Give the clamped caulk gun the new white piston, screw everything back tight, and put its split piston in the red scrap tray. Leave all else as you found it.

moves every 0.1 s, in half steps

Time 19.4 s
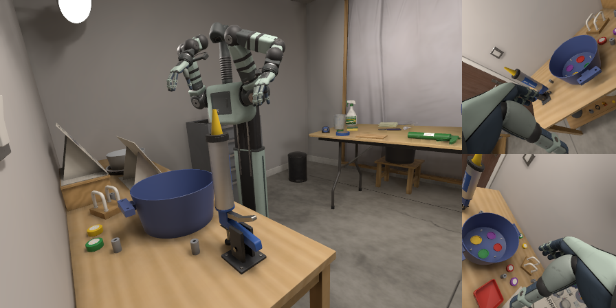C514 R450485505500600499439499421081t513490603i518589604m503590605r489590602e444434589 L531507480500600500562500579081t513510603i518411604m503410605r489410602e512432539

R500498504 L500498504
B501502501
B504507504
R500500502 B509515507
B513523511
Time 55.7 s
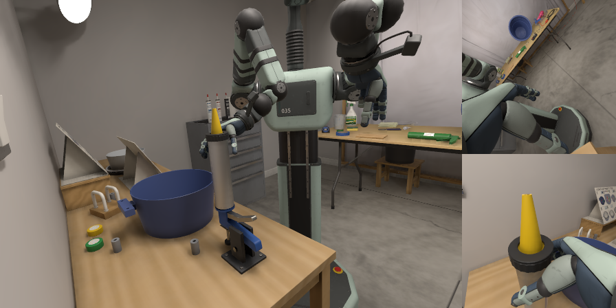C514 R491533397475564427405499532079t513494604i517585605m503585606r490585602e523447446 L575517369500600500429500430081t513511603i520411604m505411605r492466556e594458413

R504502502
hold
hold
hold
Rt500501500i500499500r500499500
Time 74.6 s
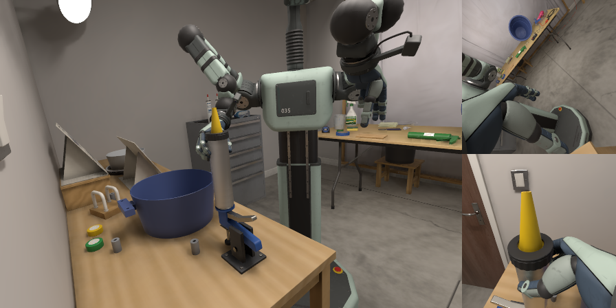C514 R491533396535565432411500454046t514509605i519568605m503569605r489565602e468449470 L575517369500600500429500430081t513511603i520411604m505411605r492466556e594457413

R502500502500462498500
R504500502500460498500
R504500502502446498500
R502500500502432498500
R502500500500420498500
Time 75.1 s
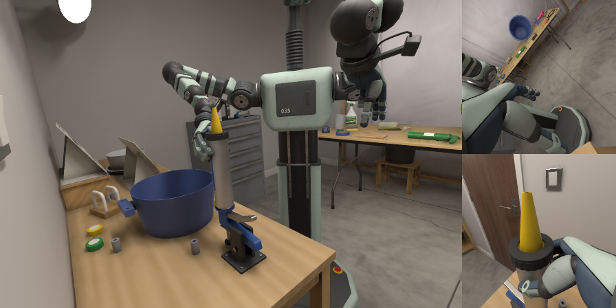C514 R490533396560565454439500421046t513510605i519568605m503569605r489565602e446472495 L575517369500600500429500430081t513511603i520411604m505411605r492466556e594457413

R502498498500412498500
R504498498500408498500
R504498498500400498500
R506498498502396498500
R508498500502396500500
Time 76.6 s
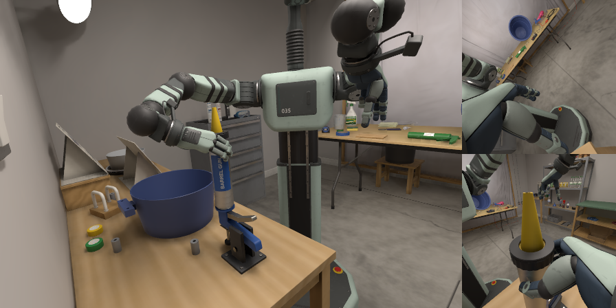C514 R491533396538565566587499450047t512510604i517569605m503570605r489566602e462486448 L575517369500600500429500430081t513511603i520411604m505411605r492466556e594457414

Ri500501500m500501500r500501500
R503500510502502500500t501499500
R500500508502510500500i499500500r500500501
R498498508502544500500t500497500i500502500m500502500r500502500
R497498510502582500500t500493500i500507500m500506500r501508500
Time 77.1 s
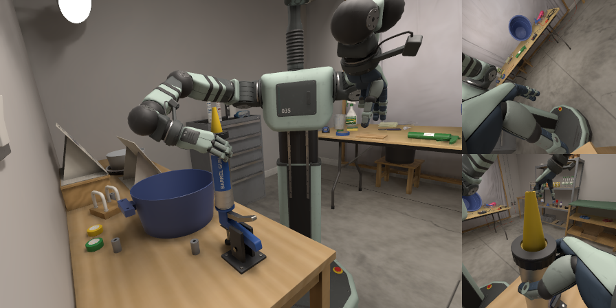C514 R491533396547565560579500438052t512508604i517572605m503572605r488569602e459483454 L575517369500600500429500430081t513511603i520411604m505411605r492466556e594457414

R495496512502602500500t500491500i500509500m500510500r501513500e441442624
R495496512502604500500t501490500i500510500m500511500r501513500e452458633
R499498512500604502500t501491500i500508500m500508500r500509500
R503500510500602502500i500504500m500503500
R506500508500598502500
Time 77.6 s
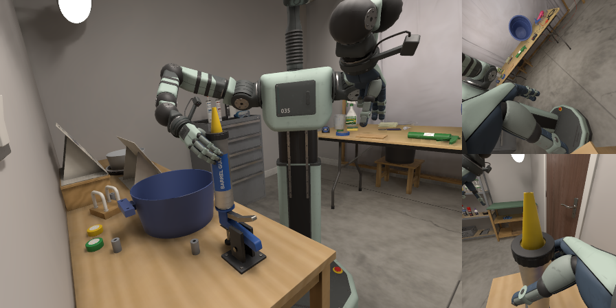C514 R491533397577564497496500400079t513494605i517585605m503585605r489585602e446474489 L575517370500600500429500430081t513511603i520411604m505411605r492466556e594458413

R506500506502594502500
R506500506502586502500
R506500506500574502500
R506500506500568502500e532440438
R506498504500558502500
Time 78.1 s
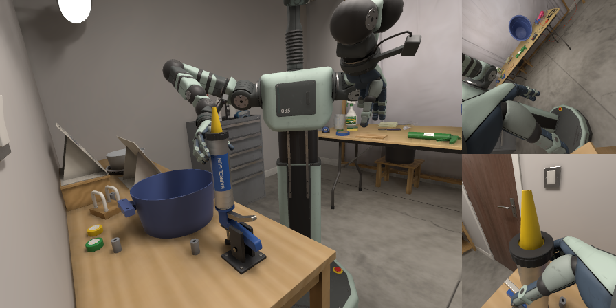C514 R491533397554565446428501430079t513494604i517585605m503585605r489586602e449467490 L575517370500600500429500430081t513511603i520411604m505411605r492466556e594458413

R506498504500546502500
R506500502500538502500
R506498502500536502500e628420390
R506498502500536500500
R504498502500540500500
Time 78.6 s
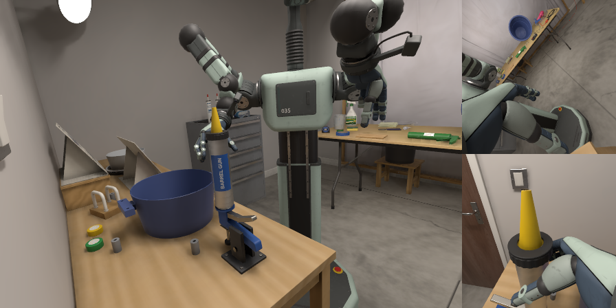C514 R491533397530565430408500461079t513494604i517585605m503585605r489586602e478445464 L575517369500600500429500430081t513511603i520411604m505411605r492466556e594458413

R504498502500546502500
R506498500500554502500
R508498500498558500500
R506498500498568500500
R506500500500584502500e586536463
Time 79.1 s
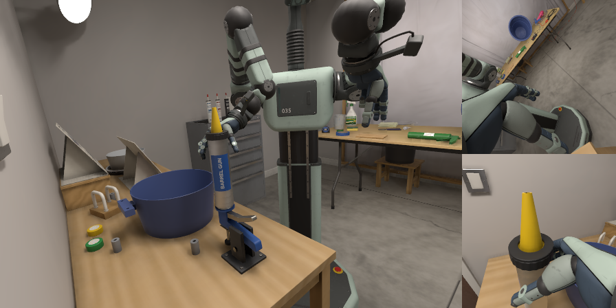C514 R492533396493564424400500509079t513494604i517585605m503585605r489586602e516444449 L576517369500600500429500430081t513511603i520411604m505411605r492466556e594458413

R508500502500580502500
R508502502500544500500
R502500502
hold
hold
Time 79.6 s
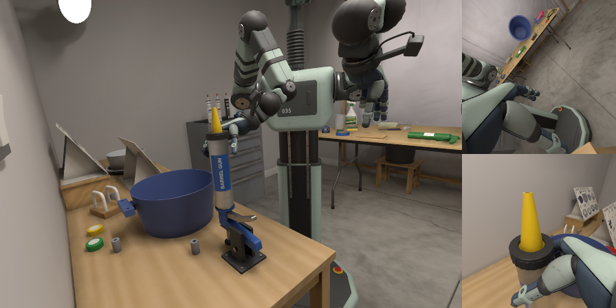C514 R492533396466564431410500544079t513494604i517585605m503585605r489586602e524449445 L575517369500600500429500430081t513511603i520411604m505411605r492466556e594458413

hold
Rt500501500i500499500m500499500r500499500
Rt500505500i500496500m500495500r500495500
Ri500496500
Rt500504500i501496500m500495500r500495500
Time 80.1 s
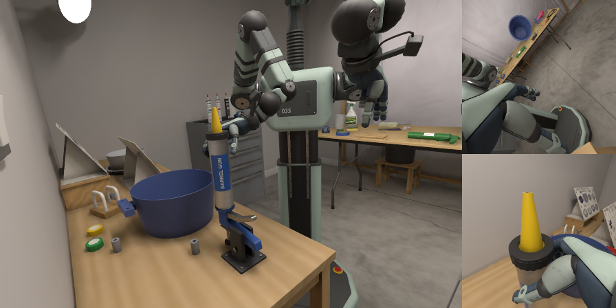C514 R492533396466564431410500544071t513498605i517581606m503581605r489582602e524449445 L575517369500600500429500430081t513511603i520411604m505411605r492466556e594458413

Rt500504500i501496500m500495500r500495500
Rt500504500i500496500m500495500r500495500
Rt500504500i500496500m500495500r500495500
Rt500504500i500496500m500495500r500495500
Rt500504500i500496500m500495500r500495500
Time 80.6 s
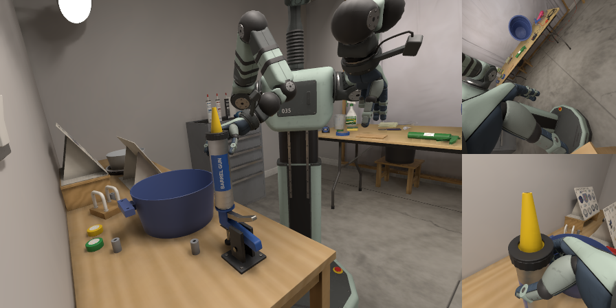C514 R492533396467564431410500544058t513503605i518575606m503573605r489574602e524449445 L575517369500600500429500430081t513511603i520411604m505411605r492466556e594458413

Rt500504500i500496500m500495500r500495500
Rt500504500i500496500m500495500r500495500
Rt500504500i500496500m500495500r500495500
Rt500504500i500496500m501500500r500495500
Rt500499500i500496500m500501500r500495500
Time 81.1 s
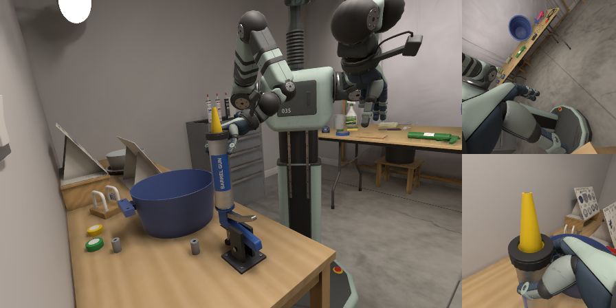C514 R492533396466564431410500544049t513507605i518569606m503569606r489566602e524449445 L575517369500600500429500430081t513511603i520411604m505411605r492466556e594458413

Rt500503500i500499500m500498500r500498500
Rt500512499i500495499m500495499r500498500
Rt501521498i500490499m500493499r500497499
Rt501522497i499489499m500493499
R500498504500496500500t501523496i499487498m500491498
R496498504500462500500
R492500504500426498500
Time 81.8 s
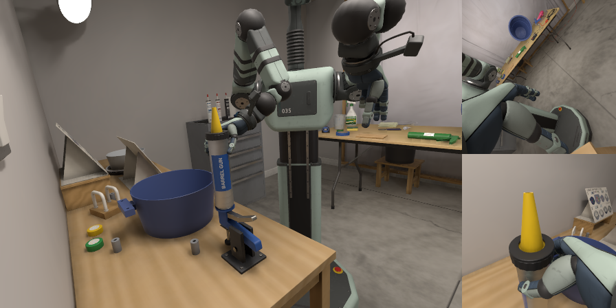C514 R492533396480565426403499526046t513509605i517568605m503568605r489565602e522447446 L576517369500600500429500430081t513511603i520411604m505411605r492466556e594458413

R492500506500420498500r501497500
R494500504500434498500
R496500504500442498500
R498502504500446498500
R500502504500454498500
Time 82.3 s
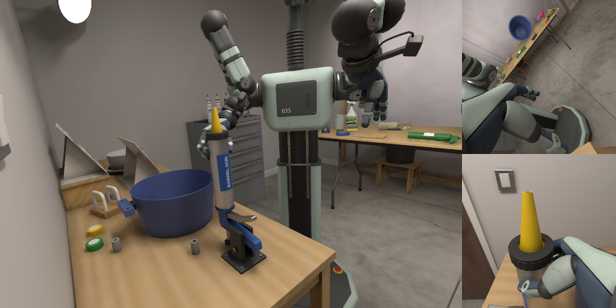C514 R491533396524565427405500469046t514510605i518568605m503568605r490565602e494442456 L575517369500600500429500430081t513511603i520411604m505411605r492466556e594458413

R500502504500460498500
R502502504502464498500
R502500504502464498500
R502500502502462498500
R502500502500458498500e403606598
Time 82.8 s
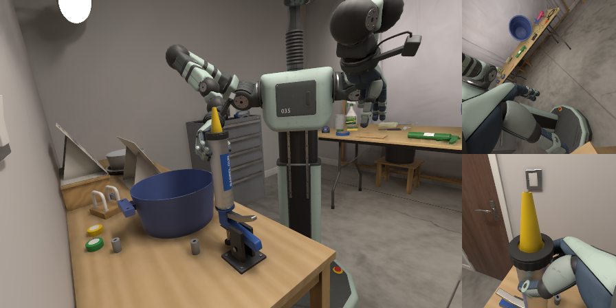C514 R491533396546565439420500440046t514510605i518568605m503569605r490565602e456458482 L575517369500600500429500430081t513511603i520411604m505411605r492466556e594458413

R502500502500444498500
R502500500500434498500
R502500500500426498500t499521496
R502500500500414498500
R502500498500404498500
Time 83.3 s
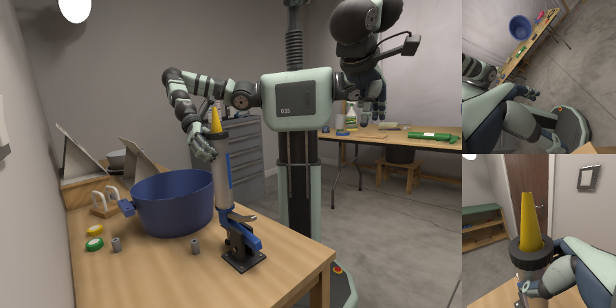C514 R491533396574564480474499403046t513510604i518569605m503569605r489566602e445476496 L575517369500600500429500430081t513511603i520411604m505411605r492466556e594458413

R504500498502400500500
R504498498502398500500
R506498500502396498500
R508498500502394498500
R508492498502394500500
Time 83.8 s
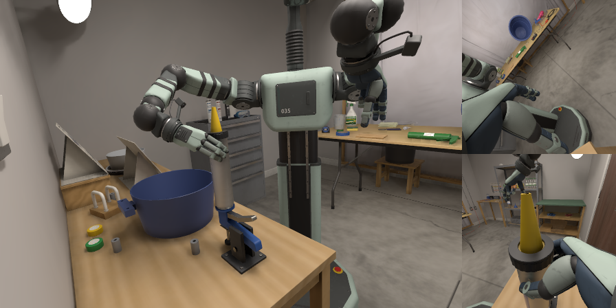C514 R491532396559565549564500423046t511510604i517568605m503569605r489566602e453477465 L575517369500600500429500430081t513511603i520411604m505411605r492466556e594457413

R510488499500402500500
R508490506500440500500t503522497
hold
hold
hold
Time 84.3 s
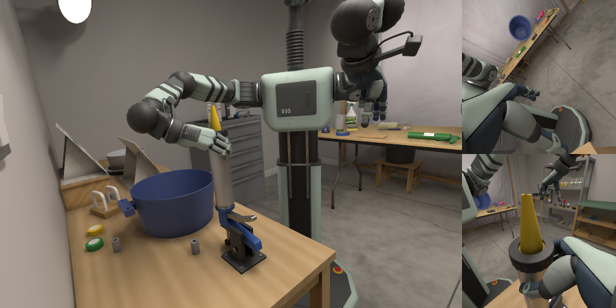C514 R491531396538565566587500451046t510510605i517568605m503569605r489566602e462486449 L575517369500600500429500430081t513511603i520411604m505411605r492466556e594457414

R502460506502506500500 Lt500498501i500505501m500502500
R502424506502516500500 Lt500495501i500508501m500506500
R500406508500532500500t505522496m501491499 Lt500492501i500510501m500509500
R499408510500544500500 Lt500490501i500510500m500510500
R498408506500550502500 Lt500489500i500510500m500510500
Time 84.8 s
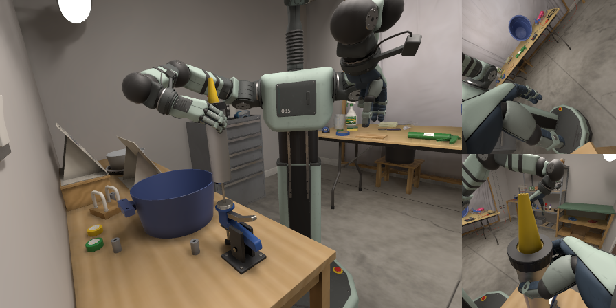C514 R491512397553565554572499430046t512509605i518568605m503569605r489565602e457475459 L575517370500600500429500430065t513501605i520424605m505421605r492466556e594457414

R498410504502550502500 Lt500489500i500510500m500511500
R500410504502548500500 Lt500490500i500504500m500505500
R504410508502546500500 Lt500496500i500503500m500505500
R513416519500542502500 Lt500501500i501500500m500501500
R526430533500536502500 L504498504t500489499i500507499m500507499r500500499
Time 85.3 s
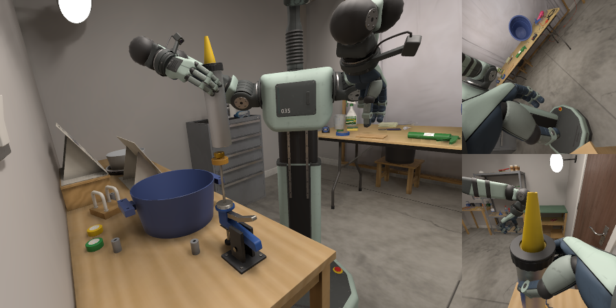C514 R492489399571565528537500407046t514509605i517568605m503568605r490564602e454461481 L575517369500600500429500430048t513492605i520431605m505430605r492466556e594458413

R545462549500524500500e492486573 Lt500499500i500501500m500501500
R560486561500514500500 Lt500495500i500503500m500503500
R564496566500510500500e486514563 Lt500503500i500498500m500499500
R560498563500508500500e481528551
R538498542500504500500e486524527 Li500498500
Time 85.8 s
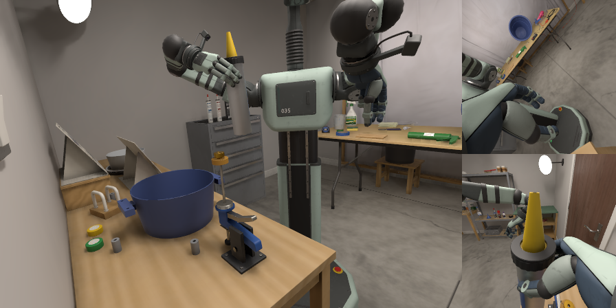C514 R507486414574564519525500403046t514509605i517568605m503568605r490564602e451463499 L575517370500600500429500430043t513488604i520433605m505432605r492466555e594458413

Rt500523496r500497499
hold
hold
hold
hold
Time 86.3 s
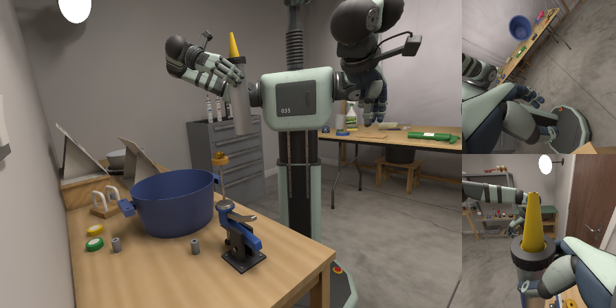C514 R507486414574564519525500403046t514509605i517568605m503568605r489564602e450464501 L575517369500600500429500430044t513489604i520432605m505432605r492466555e594458413

R504496506
R504494506 L502498506
Rt499523496 L502498504
hold
hold
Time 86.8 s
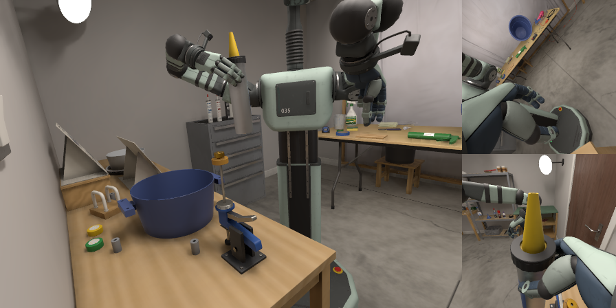C514 R508486415574564519525500403046t513509604i517568605m503568606r489564602e450464501 L575517370500600500429500430044t513489604i520432605m505432605r492466555e594457413

R504498502
R504498502 B500500497
B500500489
B500500476
R500498504500502500500 L502498504 B500500463
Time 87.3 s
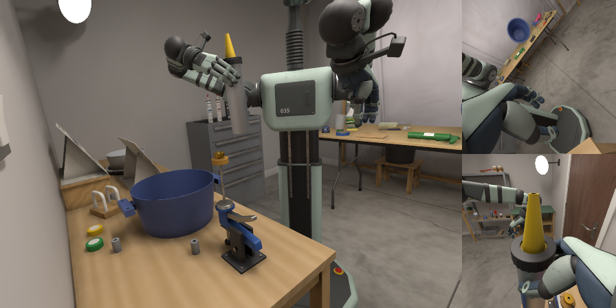C514 R504486417575564516520500402046t512509604i517568605m503568606r489564602e450464505 L569517369500600500426500433044t513489604i520432605m505432605r492466555e591457413

B500500452
B500500442
B500500435
B500500429
B500500425
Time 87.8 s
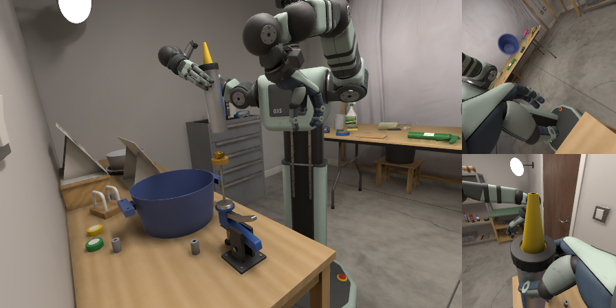C514 R486486436577564497496500400046t512509604i517568605m503568606r489564602e454464532 L538517374500600500412500452044t513489604i520432605m505432605r492466555e571457411

B501500423
B501500423
B500500427
B500500432
B500500440
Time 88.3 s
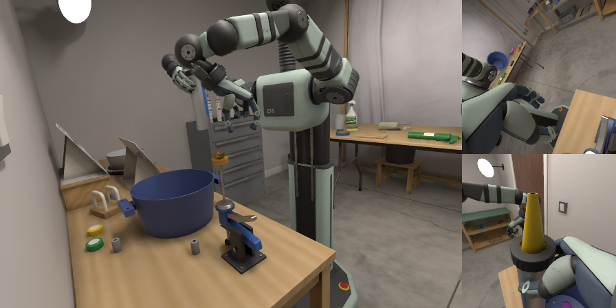C514 R471486461573564476469500405046t512509604i517568605m503568606r489564602e467464563 L505517388500600500402500478044t513489604i520432605m505432605r492466555e546457414

B500500447
B500500458
B500500470
B500500483
hold
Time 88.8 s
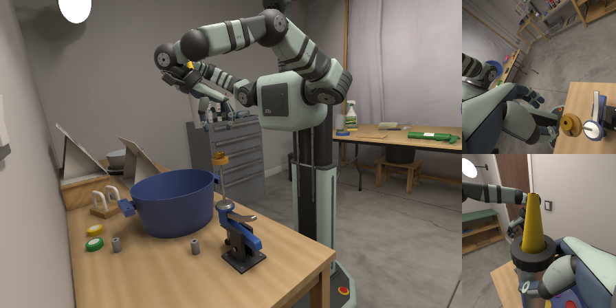C514 R467486474570564468458500409046t512509604i517568605m503568606r489564602e477464577 L491517397500600500401500490044t513489604i520432605m505432605r492466555e534457418

hold
hold
hold
hold
L500534504t500499500i500501500m500501500
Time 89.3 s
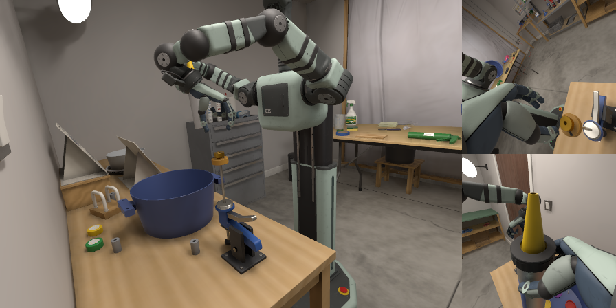C514 R467486473570564468458500409046t512509604i517568605m503568606r489564602e477464577 L492517396500600500401500490044t513489604i520432605m505432605r492466555e534457418

L498568504
L500572502
L502556502e482532495
L504542502e486528493
L504528500e490522497
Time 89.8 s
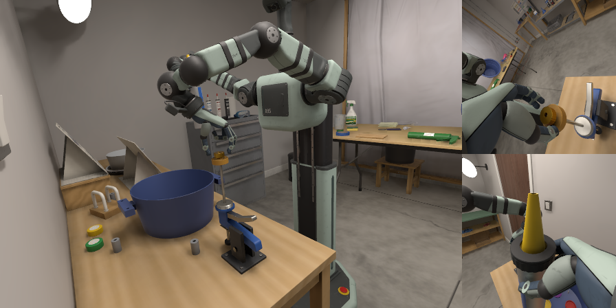C514 R467486473570564468458500409046t512509604i517568605m503568606r489564602e477464577 L491533397500600500401500490043t513488604i520433605m505433605r492466555e529464418

L504514500e494514498
Rt502522496i500488499r500498500 Le496508498
L504500500
hold
hold
hold
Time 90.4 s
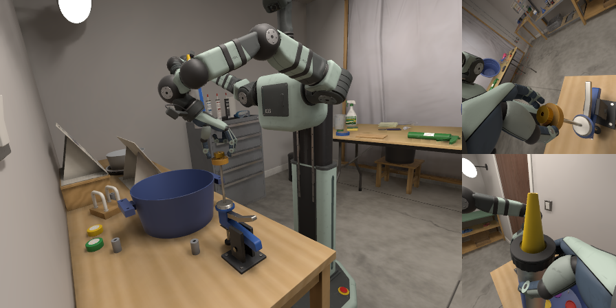C514 R467486473570564468458500409046t513509604i518568605m503568606r489565602e477464577 L491535397500600500401500490043t513488604i520433605m505433605r492466555e529465418

hold
L502500500
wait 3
Lt500497500i500503500m500503500
Lt500495500i500505500m500505500
Li500505500
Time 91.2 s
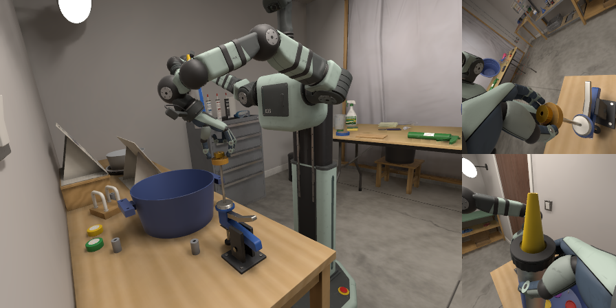C514 R467486473570564468458500409046t513509604i518568605m503568606r489565602e477464577 L490535397500600500401500490038t513486604i520436605m505435605r492466555e529466418

Lt500496500i500505500m500504500
Lt500496500i500505500m500504500
Lt500496500i500505500m500504500
Lt500496500i500505500m500504500
Lt500496500i500505500m500504500
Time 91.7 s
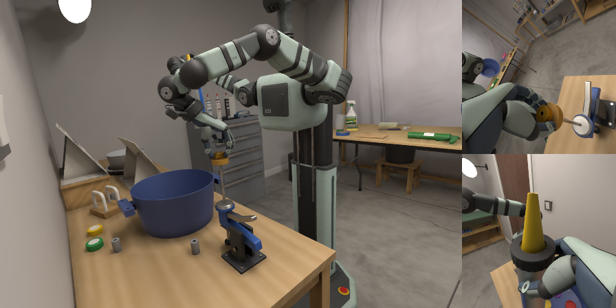C514 R467486473570564468458500409046t513509604i518568605m503568606r489565602e477464577 L490535397500600500401500490025t513480605i520443606m505442605r492466555e529466418

L504498500t500496500i500500499m500504500
Lt500495500i500499500m500499500
Lt500494499i499505499m500502499
Lt501485495i499511497m500508497r500499498
Lt502478491i498515495m499513495r500500497
Lt502478491
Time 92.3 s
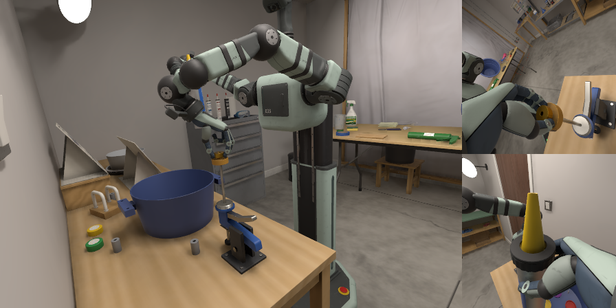C514 R467486473570564468458500409046t513509604i518568605m503568606r489565602e477464577 L490535397500600500401500490019t513476604i520445605m505444605r492466553e529466418

L504498502498476500500t502477491i498514496m499512495r500500498
L504500502498434500500r500500498
L506500502500402500500t502475490i498515495m500513495r500500498
L506500502500390500500t502474490i497515495r500500498
L504500502500390500500r500500498
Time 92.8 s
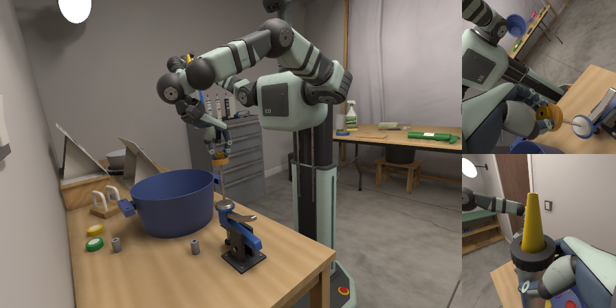C514 R467486473570564468458500409046t513509604i518568605m503568606r489565602e477464577 L491535397500600500425500433018t513476604i521446605m505444605r492466550e536466407

L504500504500390500500r500499498
L504500504500390500500
L502500502500390500500
L502500502500392500500t503473489i498513495r500499499
L502500502498392500500
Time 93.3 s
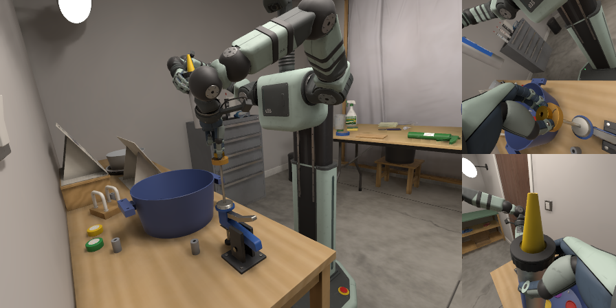C514 R467486473570564468458500409046t513509604i518568605m503568606r489565602e477464577 L491534397501600500519500402018t512477604i520447605m505445605r492465548e557459393

L502500502498392500500e589484473
L502500502500392500500
L502500502500392500500
L502500502498390500500
L504500502498390500500
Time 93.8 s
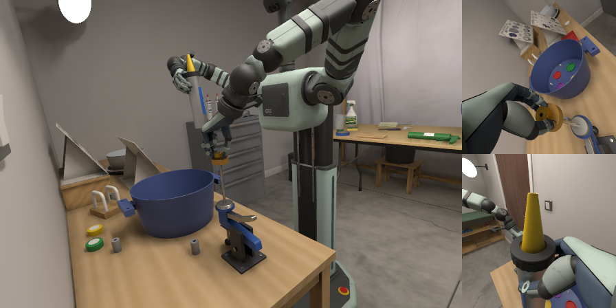C514 R467486473570564468458500409046t513509604i518568605m503568606r489565602e477464577 L491534397501600500594500465018t511477604i521447605m505444605r492464547e577454390

L504500500498392500500
L504500500498392500500
L504500498498388498500t506474489r500499499e429456562
L504498498498388498500
L506498498498390500500
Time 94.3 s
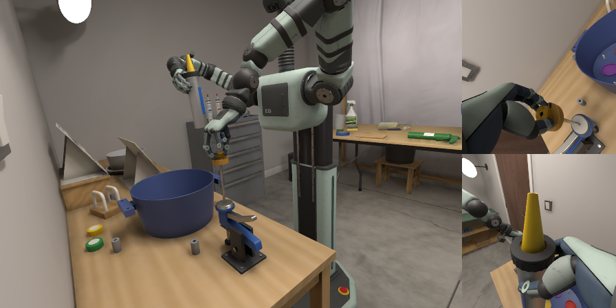C514 R467486473570564468458500409046t513509604i518568605m503568606r489565602e477464577 L491534397500600501579499561018t514476604i521446605m505444605r492464547e565444403

L506498498498390500500
L506496498498388500500
L506496498498388500500
L506496498500388500500t501474490i497515495e412540567
L506496496500388500500e418546575
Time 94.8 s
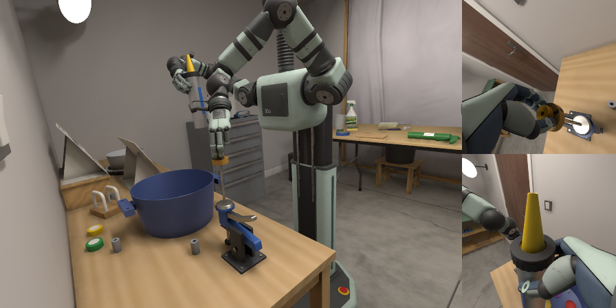C514 R467486473570564468458500409046t513509604i518568605m503568606r489565602e477464577 L491535397500600501489499599018t516476604i521446605m505445605r492463546e541447424

L508496496498390500500e420556573
L506496500498414500500t500473488m500511495e437552556
L506496500498458500500
hold
hold
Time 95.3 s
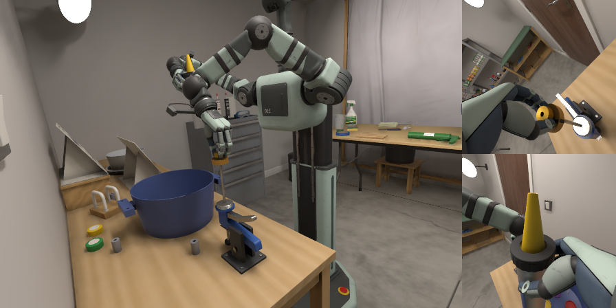C514 R467486473570564468458500409046t513509604i518568605m503568606r489565602e477464577 L490535397500600500434500576019t514477604i521447605m506445605r492463546e529456435

hold
L504496500t500485496i498507498m499506498
L502494502500504500500t500501500i500501500m500501500
Li500499500m500499500
Rt500522496m500491497 L504496500502512500500
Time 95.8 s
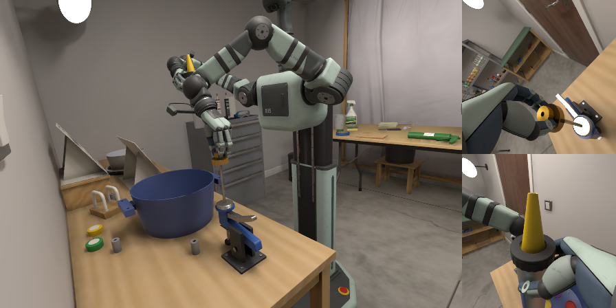C514 R467486473570564468458500409046t513509604i518568605m503568606r489565602e477464577 L490534397500600500435500576022t514479604i521445606m506444605r492463546e529456436

L502498500502550500500t500500499i500500499m500500499
L504500500500590500500t500501500i500499500m500499500
L504500502502608502500t500505500i500495500m500495500
L504498502502608502500t498508500i499490500m500490500r500501504
L504500500502610502500i499491500
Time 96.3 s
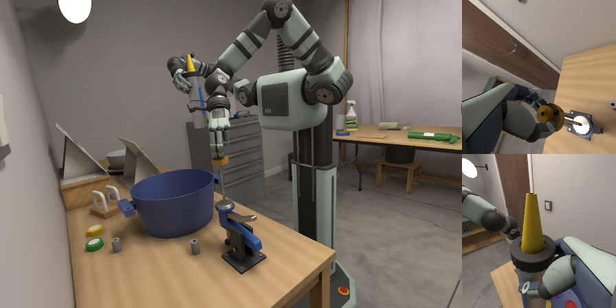C514 R467486474570564468458500409046t512509604i518567606m503568605r489565602e477464577 L490534397500600500506500600032t514483604i521439605m506438605r492464547e544442429

L504502500502608500500t499503500i499495500m500496500r500501504
L502500500502608500500r500501504
L502500500502610502500m500501500r500501504
L504500500502610502500r500501504
L504500500500610502500
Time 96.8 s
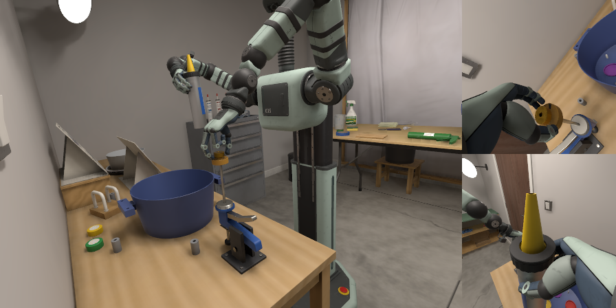C514 R467486473570564468458500409046t512509604i518567606m503568605r489565602e477464577 L490534398501600500588499548040t513487604i520434605m506435605r492466554e566439409

L504500498500610502500
L502500498502610500500
L502500498502608500500
Rt502523496m501491498 L502500498502608500500
L502500498500610502500
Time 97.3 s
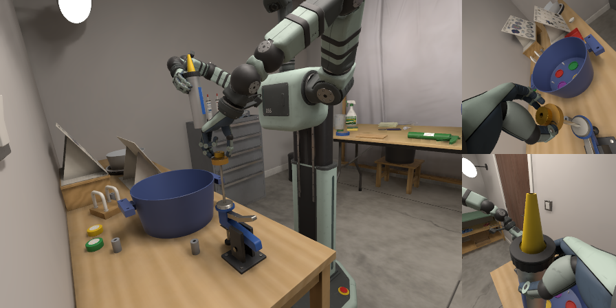C514 R467486473570564468458500409046t512509604i518567606m503568605r489565602e477464577 L491534397501600500587500451039t513487604i520434605m506435605r492466555e571449395

L502500500500610502500
L504498500500610500500
L504498500500608500500
L504498502502608500500
L504500502502608500500
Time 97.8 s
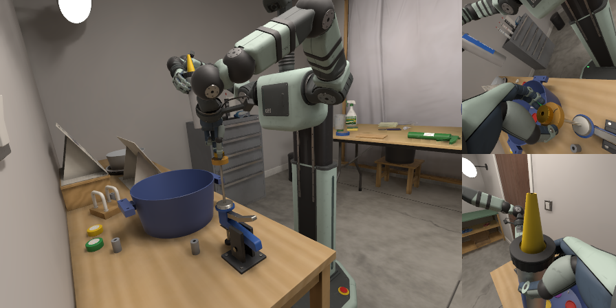C514 R467486473570564468458500409046t512509604i518567606m503568605r489565602e477464577 L491534397500600500504500400039t513487604i520434605m506435605r492466555e552460395

L504500502500610500500
L504500502500610500500
L504498502500608500500
L506498502500608500500e443522551
L506498500500608500500
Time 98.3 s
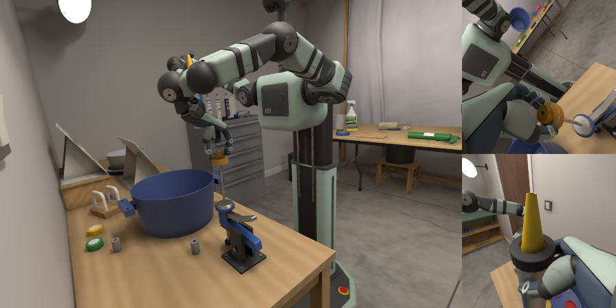C514 R467486473570564468458500409046t512509604i518567606m503568605r489565602e477464577 L491534397499600500417500445039t513487604i520434605m506435605r492466555e535469405

L506498500500602500500
L504498500500564500500
L504498500
L506500500500502500500
hold
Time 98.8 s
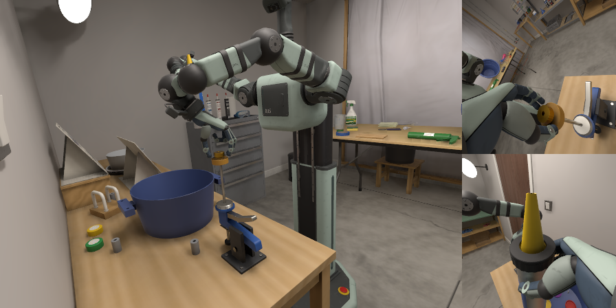C514 R467486473570564468458500409046t512509604i518567606m503568605r489565602e477464577 L491534397500600500400500491039t513487604i520434605m505435605r492466555e529469413

hold
hold
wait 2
L504500500
hold
hold
